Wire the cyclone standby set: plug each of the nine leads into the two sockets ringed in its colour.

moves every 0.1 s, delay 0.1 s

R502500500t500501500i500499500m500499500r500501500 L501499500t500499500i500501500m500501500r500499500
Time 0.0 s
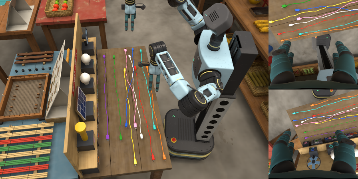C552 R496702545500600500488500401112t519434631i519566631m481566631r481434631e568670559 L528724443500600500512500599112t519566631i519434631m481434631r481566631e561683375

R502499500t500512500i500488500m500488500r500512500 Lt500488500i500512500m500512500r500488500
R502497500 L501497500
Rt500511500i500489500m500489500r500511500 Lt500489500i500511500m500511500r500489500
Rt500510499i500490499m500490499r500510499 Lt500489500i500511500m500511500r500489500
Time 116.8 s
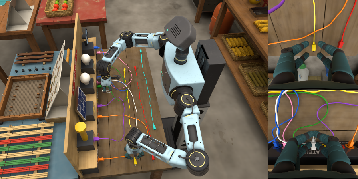C552 R456783471501600500510500401000t518496629i519505630m481512630r481489631e491731539 L499789363500600500599500510021t519519631i519481631m481481631r481519631e564717326

R504535501
R504521501
R502510501
hold
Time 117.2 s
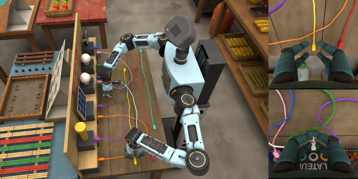C552 R457794471500600500510500400000t518496629i519505630m481512630r481489631e492737539 L499789363500600500599500510021t519519631i519481631m481481631r481519631e564717326

R501500501
hold
R500499501
R495499501
R489498500500499500500
R485499499
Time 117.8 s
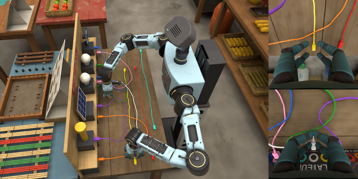C552 R457794471500600500510500400000t518496629i519505630m481512630r481489631e492737539 L499789363500600500599500510021t519519631i519481631m481481631r481519631e564717326

R484499499
R487499499
R490499500
R491499500
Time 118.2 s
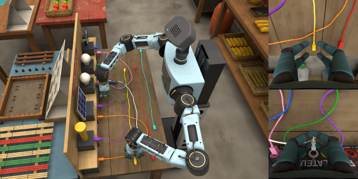C552 R451794471500600500511500401000t518496629i519505630m481512630r481489631e491736536 L499789363500600500599500510021t519519631i519481631m481481631r481519631e564717326

R491500500e497497494
R491499499e496495493
R491499500
R491499500
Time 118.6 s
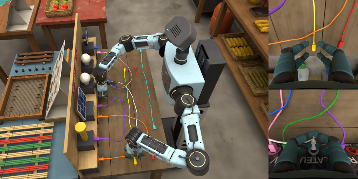C552 R448794471500600500511500401000t518496629i519505630m481512630r481489631e490736535 L499789363500600500599500510021t519519631i519481631m481481631r481519631e564717326

R491500500
R493500500
hold
hold
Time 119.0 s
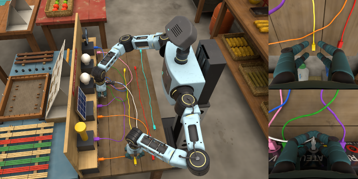C552 R447794471501600500511500401000t518496629i519505630m481512630r481489631e490735533 L500789363500600500599500510021t519519631i519481631m481481631r481519631e564717326

hold
R498501501t500529477i500457456r500546458
R501501501t500521486i500465471m500463474r500538472
Rt500502497i500490492m500485493r500515492
Rt500487502i500511500m500504500r500495500
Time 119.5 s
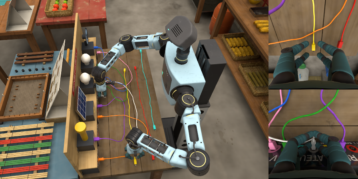C552 R447794471500600500511500401000t518496629i519505630m481512630r481489631e490735534 L499789363500600500599500510021t519519631i519481631m481481631r481519631e564717326

Rt500487502i500515501m500507501r500492500
R502499502500501500500t500489502i500517502m500507501r500491500
R508491503500507500500i500511501m500506501
R515480506500514500500i500504500m500502500r500498500
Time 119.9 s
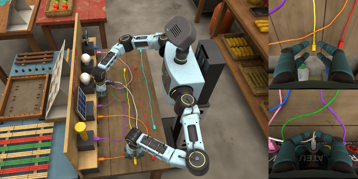C552 R447794470500600500510500401016t518483631i519516631m481517631r481483631e490735534 L499789363500600500599500510021t519519631i519481631m481481631r481519631e564717326

R518473511500519500500
R519471515500522500500i500499500m500499500
R517472520500523500500
R516475525500523500500
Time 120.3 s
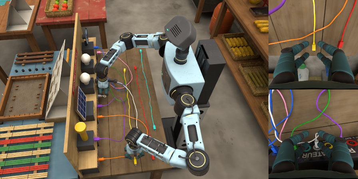C552 R452787473500600500491500400022t518481631i519520631m481519631r481481631e491733539 L499789363500600500599500510021t519519631i519481631m481481631r481519631e564717326

R515478529500523499500
R516481532500523499500
R516485533500523499500
R517488534500523499500
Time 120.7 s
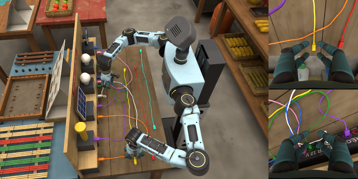C552 R457779482500600500465500406022t518481631i519519631m481519631r481481631e495731548 L499789363500600500599500510021t519519631i519481631m481481631r481519631e564717326

R517491535500523499500
R518493535500522500500
R518496535500522500500
R518498534500522500500
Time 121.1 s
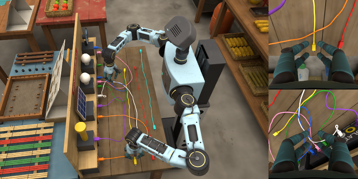C552 R463775493500600500441499419022t518481631i519519631m481519631r481481631e503729558 L499789363500600500599500510021t519519631i519481631m481481631r481519631e564717326

R518500534500523499500
R519500534500523499500
R519502535501523499500
R518504534501522499500
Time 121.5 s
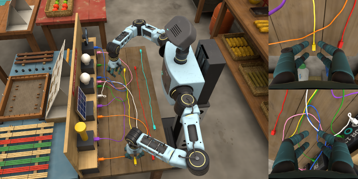C552 R469775505499600499421499438022t518481631i519519631m481519631r481481631e513727568 L499789363500600500599500510021t519519631i519481631m481481631r481519631e564717326

R518507534500522499500
R518508533500523500500
R518511533500523500500
R517513532500523500500
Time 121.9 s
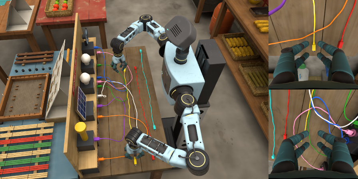C552 R475777516500600500408500461022t518481631i519519631m481519631r481481631e525723575 L499789363500600500599500510021t519519631i519481631m481481631r481519631e564717326

R516517531500522499500
R514520528500522499500
R511523522500520500500
R508522515500517500500
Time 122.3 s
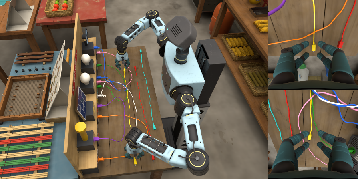C552 R481782527500600499401500487022t518481631i519519631m481519631r481481631e536718579 L499789363500600500599500510021t519519631i519481631m481481631r481519631e564717326

R504515508501511500500
R502507503
hold
hold
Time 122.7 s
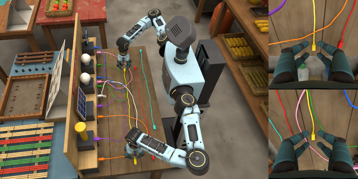C552 R483788531500600500400500503022t518481631i519519631m481519631r481481631e539717580 L499789363500600500599500510021t519519631i519481631m481481631r481519631e564717326

R501500500
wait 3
R500500499
hold
hold
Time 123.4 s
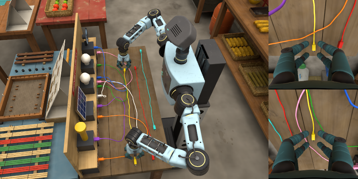C552 R483789531500600500400500503022t518481631i519519631m481519631r481481631e539717580 L499789363500600500599500510021t519519631i519481631m481481631r481519631e564717326

hold
R501513501499501500500 L502512500500499500500
R502525501 L503525500
R502533501 L503532500500499500500
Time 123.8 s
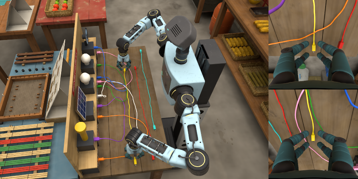C552 R483791531500600500400500504022t518481631i519519631m481519631r481481631e539717580 L499791363500600500599500511021t519519631i519481631m481481631r481519631e564717326

R501530500500500501500t500504500i500496500m500495500r500504500 L502530501t500494500i500505500m500505500r500495500
R500523500 L502523500
R501516500t500504500i500496500m500495500r500504500 L502516500t500494500i500505500m500505500r500495500
R501508500t500505500i500496500m500495500r500504500 L501509500t500494500i500505500m500505500r500495500
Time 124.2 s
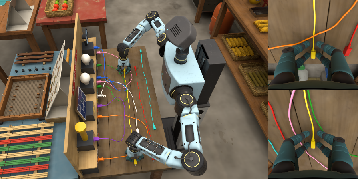C552 R483801531500600500400500504016t518485631i519516631m481515631r481484631e537720579 L500801363501600500599499512013t519514631i519485631m481484631r481515631e561718326

Ri500496500m500495500r500504500 Lt500494500i500505500m500505500r500495500
Rt500505500i500496500m500497500r500504500 Lt500494500i500505500m500500499r500499500
R501500500t500505500i500496500m500500499r500499500 L501500500t500494500i500505500m500499500r500500499
Rt500505500i500496500m500500499 Lt500494500i500505500
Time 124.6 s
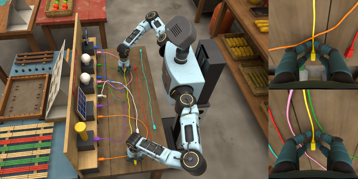C552 R483802531500600500400500504007t518490631i519512631m481513632r481486631e536721579 L500802363500600500599500512002t519508632i519490631m481486631r481514632e560718326

Rt500505500i500496500 Lt500494500i500506500
Rt500505500i500496500 Lt500493499i500507499
Rt500505500i500496500 Lt500496499i500508499
Rt500506500i500495500 Lt500483490i500524487m500522490r500480491
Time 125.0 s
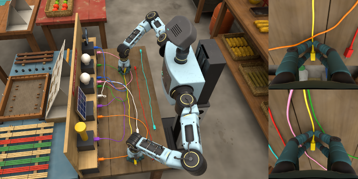C552 R483802531500600500400500504000t518494632i519510631m481514631r481484631e536721579 L500802363500600500599500511000t519506633i519491633m481485631r481514631e560718326

Ri500494499 Lt500470479i500540469m500539474r500462475
Rt500515492i500478488m500480491r500521491 Lt500461468i500549450m500548458r500454459
Rt500528480i500460470m500462474r500539475 Lt500462469i500548451
Rt500536469i500451451m500453458r500548458 Li500547452m500546459
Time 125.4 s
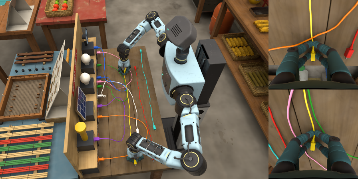C552 R483802531500600499400500504000t518496632i519509632m481512630r481487630e536721579 L500802363500600500599500511000t519503631i519494632m481488630r481511630e560718326

Rt500535470i500452452r500546459 Lt500466472
Rt500534471
R501492499500496500500i500454454 L500493502500503500500
R500480496500489500500t500533473 L498483505500509500500
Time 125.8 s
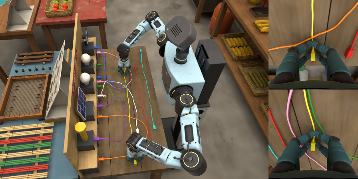C552 R483802531500600500400500504000t518499630i519507631m481511630r481488630e536721579 L500802363500600500599500511000t519502631i519494632m481488630r481511630e560718326

R498470491500482500500 L495473510500515500500
R497465486500478500500 L493469516500519500500
R496466480500476500500 L490469521500521500500
R495469476500476500500 L488470525500522500500
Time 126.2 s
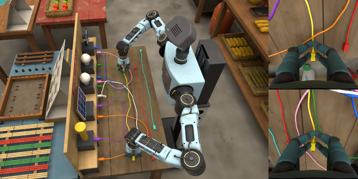C552 R482792527500600500401500483000t518499630i519507631m481511630r481488630e536720579 L498793367500600500600500494000t519502631i519494632m481488630r481511630e560718326

R494473471500476500500 L487472527500522500500
R494475469500476500500e473508490 L487473528500522500500e471492502
R495479466500476500500e469507487 L487475529500521500500e469490505
R495482464500476500500e467509485 L486475529500521500500e467488505
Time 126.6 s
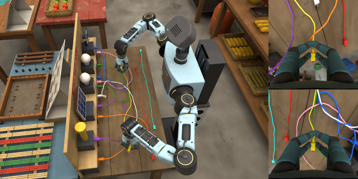C552 R479783518500600500410500456000t518499630i519507631m481511630r481488630e530722577 L493784376500600500595500468000t519502631i519494632m481488630r481511630e552716327

R495488462500476500500 L486477530500521500500
R495493461500476500500 L486477530501521500500
R494499461500476500500 L486478531501521500500
R494504461499476500500 L486478531501521500500
